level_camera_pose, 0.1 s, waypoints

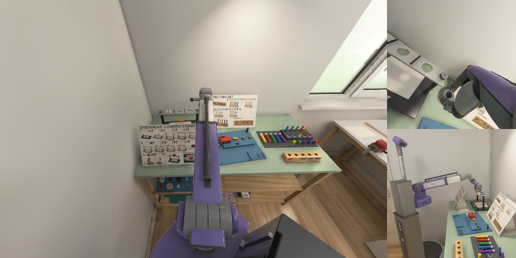R 61 588 830, 0 100 0, 1 0 100, 6, tips 15 28 122, 15 65 123, 7 33 70, -8 28 64, -17 31 57. Base. Head -49 44. Camera 1667, 0 69 72, 100 0 0
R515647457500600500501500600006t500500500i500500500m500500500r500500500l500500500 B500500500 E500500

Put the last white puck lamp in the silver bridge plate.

R496642470500600500500500600000t502515495i502485497m500500501r500500499l501500502
